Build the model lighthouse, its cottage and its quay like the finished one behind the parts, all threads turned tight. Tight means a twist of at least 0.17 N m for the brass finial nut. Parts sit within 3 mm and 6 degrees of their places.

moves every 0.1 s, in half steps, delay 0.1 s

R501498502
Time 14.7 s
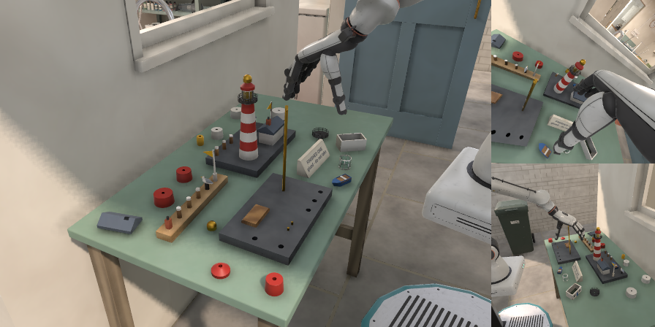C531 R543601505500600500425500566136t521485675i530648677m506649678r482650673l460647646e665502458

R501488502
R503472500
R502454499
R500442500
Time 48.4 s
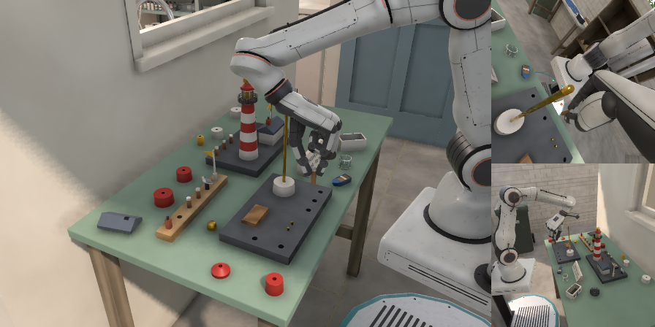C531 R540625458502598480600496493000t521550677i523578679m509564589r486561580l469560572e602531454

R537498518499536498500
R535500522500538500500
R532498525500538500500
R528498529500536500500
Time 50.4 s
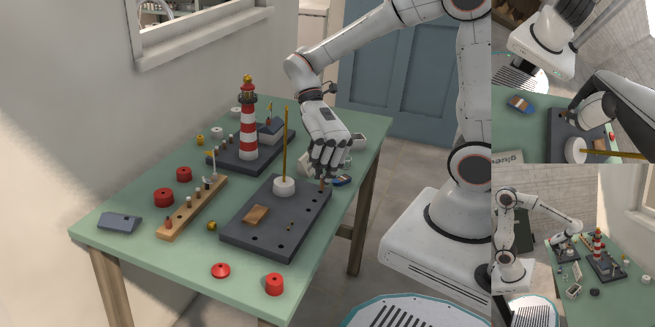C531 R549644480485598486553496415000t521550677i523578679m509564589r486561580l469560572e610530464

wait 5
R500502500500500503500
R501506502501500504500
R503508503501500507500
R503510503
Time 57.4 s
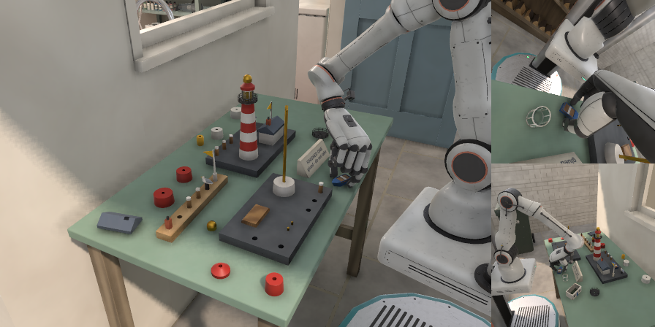C531 R567658501482598489556501417024t521534677i521598678m509561605r486557594l470556585e610531472

Rt500512500i501487500
Rt500508500i501490500
Rt500505499i501492498m500500499r499501499l500500499
Rt501509497i502488496m500500495r500500496l501500496
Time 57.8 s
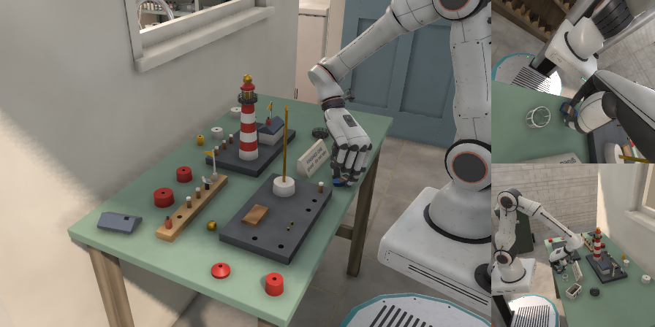C531 R567658501482598488556500417010t521545677i521590679m509562606r486557594l470556585e610531472

Rt501513496i502486496r500500496
Rt501511497i502490497m500500495r500500496l501501496
Rt501511497i502489497m500500495r500500496l501501496
Rt501512497i502488497r500500496
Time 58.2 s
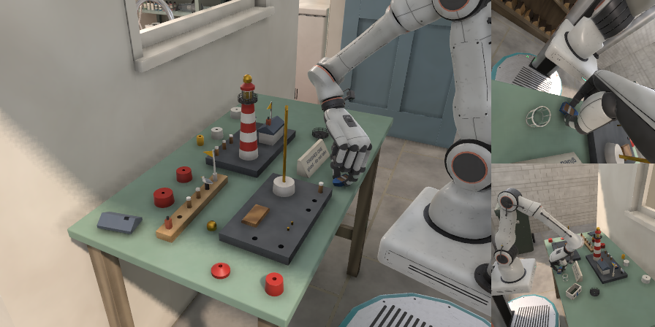C531 R567658501482598488556500417008t521546676i522588678m509562601r486557589l470556581e610531472

Rm500500496r500501496l500501497
R502498499m500500496r500501496l500501497
R502478499
R500454500500496500500t501510497i501490497m500500496r499501496l500501497
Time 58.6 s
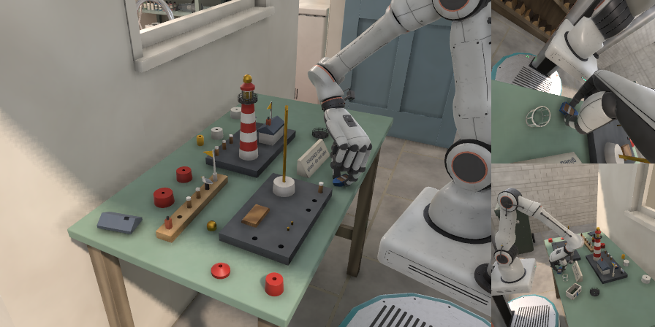C531 R567658501482598489556500417008t521546676i522588678m509562595r486557584l470558576e610531472

R501438502500482500500t501506498i501494498m500500496l500501497
R501436502500470500500t501508498i501493498m500501496r499502498
R498444501500464500500t501509498i501491498r500502499l500501499
R498456501499462498500t501511497i501490497m500502499r500502499
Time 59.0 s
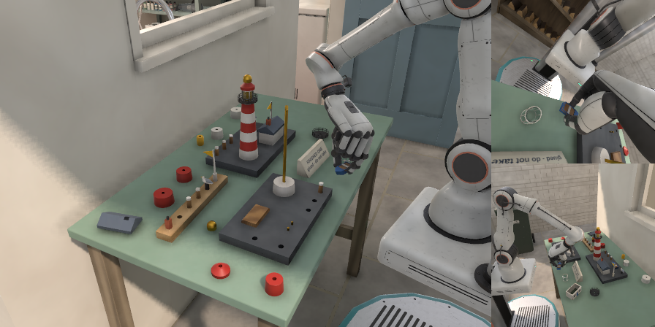C531 R567646501483598487566501425009t522545676i522588678m510562590r486558581l469559573e613530467

R498466501500462497500t501511497i501488496r500502499
R498468501500460497500t501512497
R498468501499460498500
R497468500499462498500
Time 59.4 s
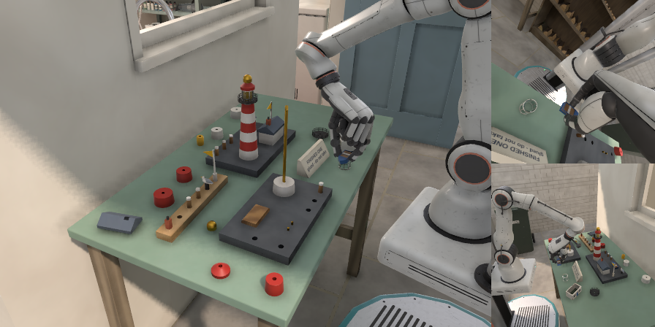C531 R567638501488598483585501447009t522546676i522588678m510564589r486561580l469560573e614529464

R496472495500462500500
R491476489502462499500
R487482485502462499500
R484486482500462500500
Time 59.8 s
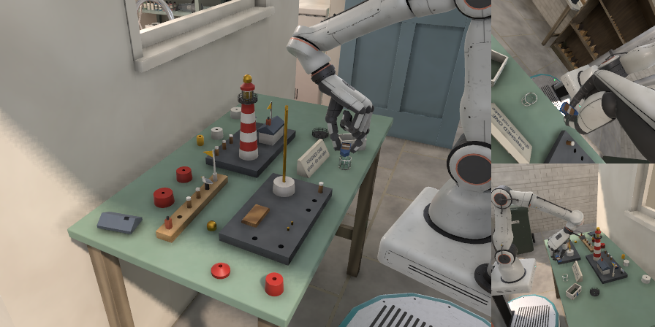C531 R566632500493598480596501473009t522546676i522588678m510564589r486561580l469560573e614528461

R484490479499462498500
R482492476500462500500
R480496475500462500500
R480496475500462500500
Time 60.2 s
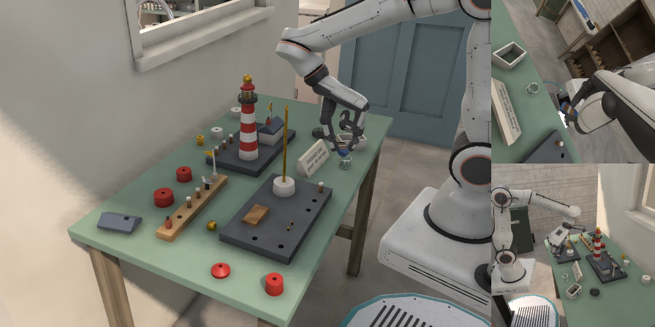C531 R563630495500598479600501502009t522546676i522588678m510564589r486561580l469560573e614528458

R480496475500462500500
R480496475500462500500
R480498475498464501500
R480498475498464501500
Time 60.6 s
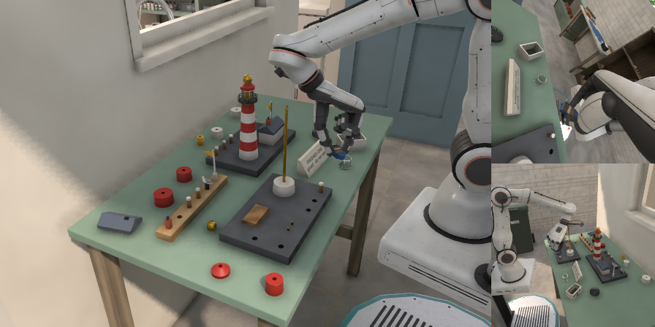C531 R558629490507598480595500531009t522546676i522588678m510564589r486561580l469560573e615528455

R480498475498462501500
R482498473501462502500
R483498475501462502500
R482498473498462501500
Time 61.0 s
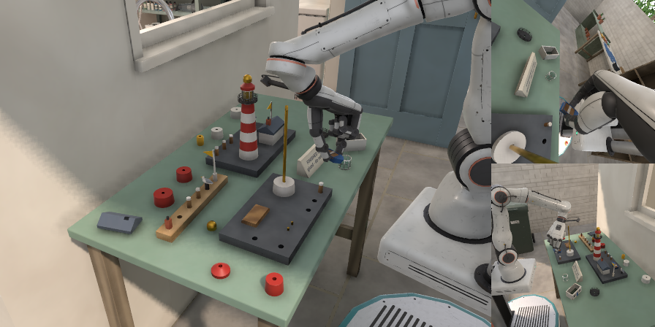C531 R554629484512598483582500557009t522546676i522588678m510564589r486561580l469560573e616527453

R480498475498462501500
R480498475498462501500
R480498475498462501500
R482498476498464501500
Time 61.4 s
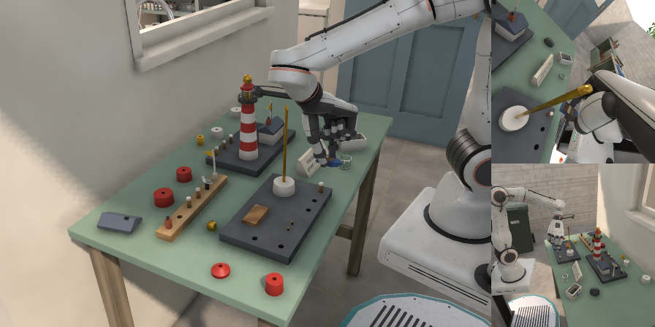C531 R550629478517598486562500578009t522546676i522588678m510564589r486561580l469560573e618527451

R482498473500462500500
R483498475501462502500
R482500473500462503500
R483500475498464501500
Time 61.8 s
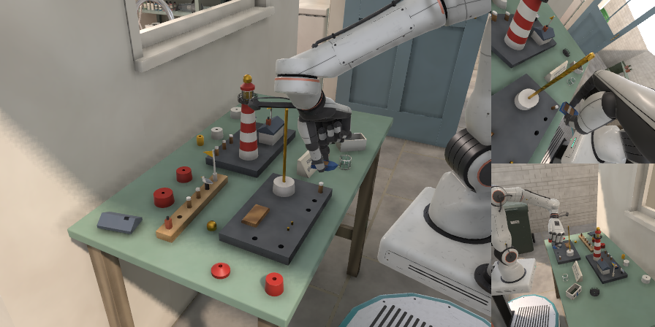C531 R546629473520598492537500593009t522546676i522588678m510564589r486561580l469560573e621527449

R483500475498464501500
R482500473498462501500
R482500473498462501500
R483500475498462501500
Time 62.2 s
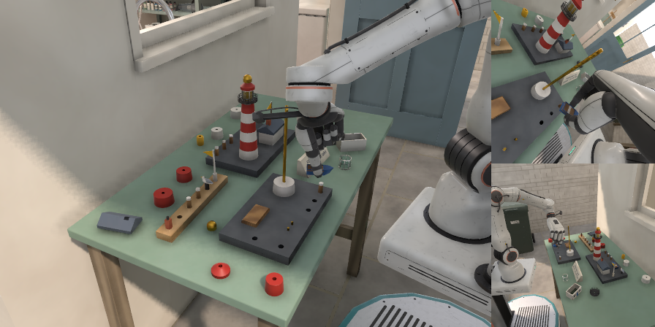C531 R541629467522598498510500600009t522546676i522588678m510564589r486561580l469560573e624527449

R483502475498462501500
R483502475498462501500
R483502475498462501500
R483504475498462501500
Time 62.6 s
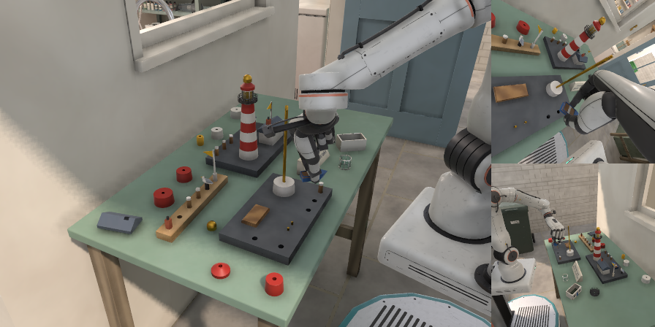C531 R537629462522597504481500598009t522546676i522588678m510564589r486561580l469560573e628526449

R483504475498462501500
R485506476498462501500
R485506476498462501500
R485508476497460503500
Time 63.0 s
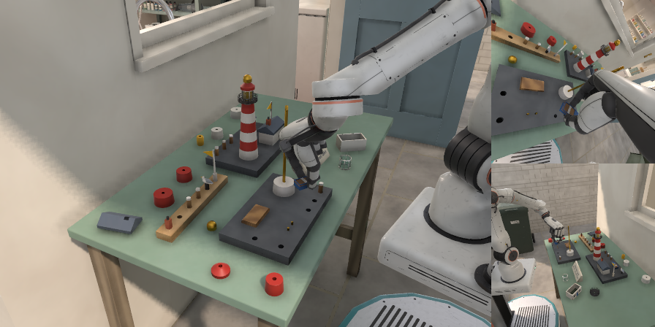C531 R533631457520597510453501588009t522546676i522588678m510564589r486561580l469560573e631526450

R485510476497462503500
R487512477498462501500
R486516475498464501500
R483522475498464501500
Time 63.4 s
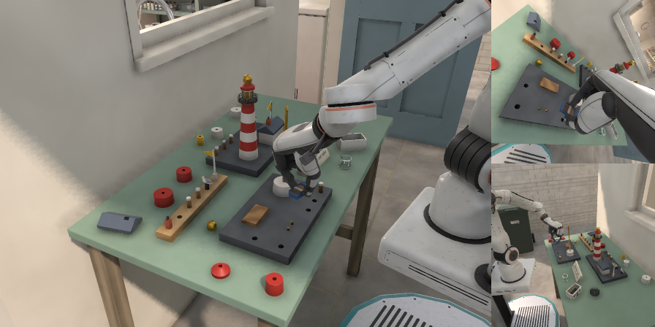C531 R529633451517597515429501571009t522546676i522588678m510564589r486561580l469560573e635527452

R482536473497464503500
R483552475497468503500
R488554484498482501500
R496548493
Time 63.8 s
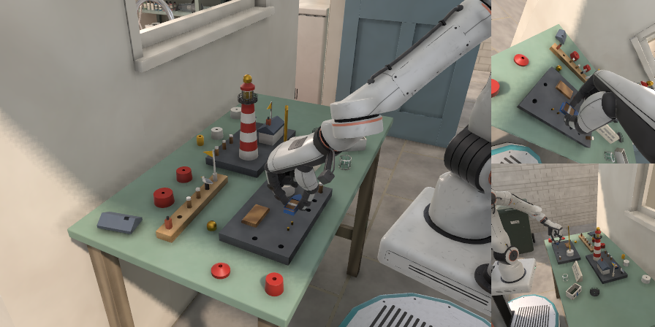C531 R525641445512597519413501550009t522546676i522588678m510564589r486561580l469560573e633526451

R500526500
R503508503
hold
R501498502498500501500t501509498i501493499m499500499
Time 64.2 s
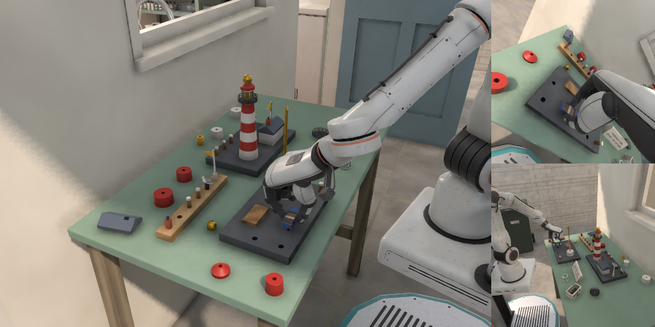C531 R524647444511597519412501547009t522546676i522588678m510564589r486561580l469560573e629526450

Rt501506499i501496499m499500500
Rm500499502r500500501l501499501
Rt501505499
Ri500494499m500499502r500499502l501499502
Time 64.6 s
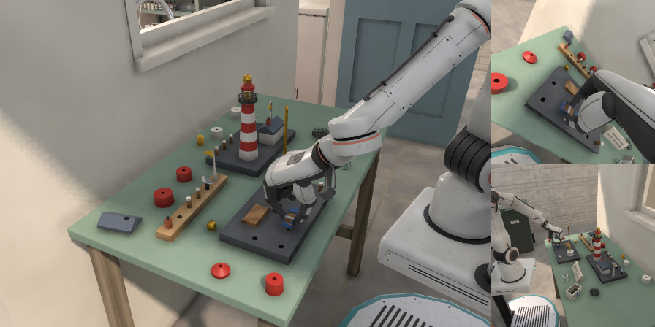C531 R524647444511598519412501547009t522546676i522589678m509564590r486561580l469559573e630526450

hold
hold
hold
hold
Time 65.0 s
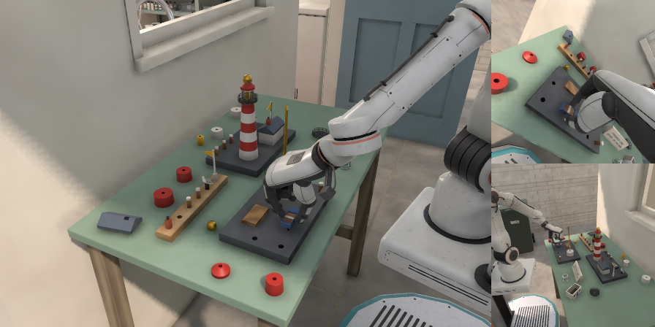C531 R524647444511598519412501547009t522546676i522589679m509563591r486560582l469558575e630526450

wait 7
R503500503500498503500
R507504505499496508500
R510508502499496508500
R506510500
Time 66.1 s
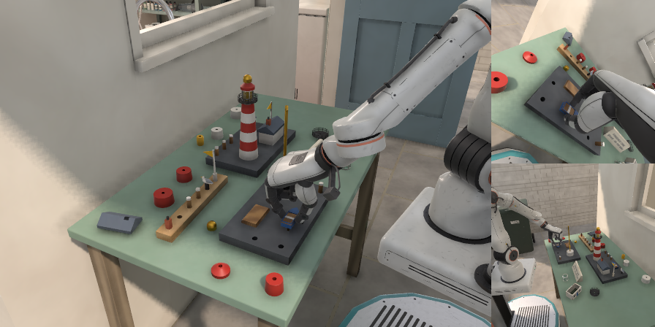C531 R524648445507598519411498546009t522546676i522589679m509563591r486560582l469558575e631526450

R503510500
R501512502
R501510502
R501508502
